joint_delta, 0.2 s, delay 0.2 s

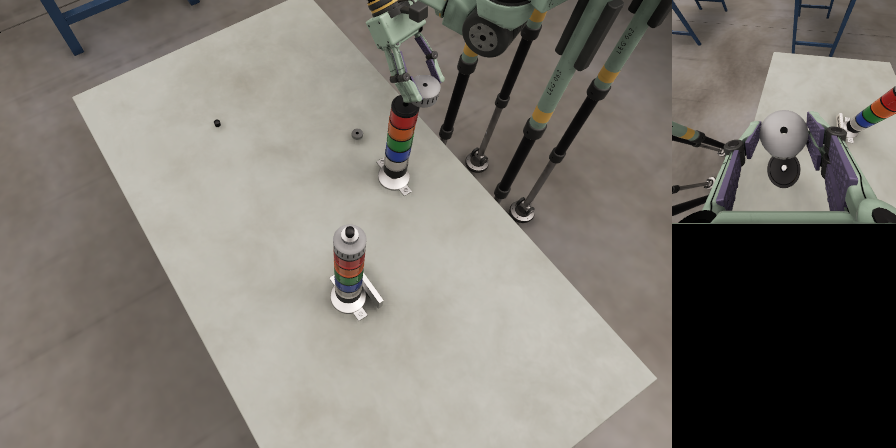R joints 70 93 -48 123 -37 83 -29, 512 98 367, -10 70 -71, 99 13 0, 56. Torso joints 614. Base. Camera 1010 578 1117, -24 -38 -89, -84 55 -1

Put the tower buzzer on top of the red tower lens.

R514486504489503526484494 B500500500
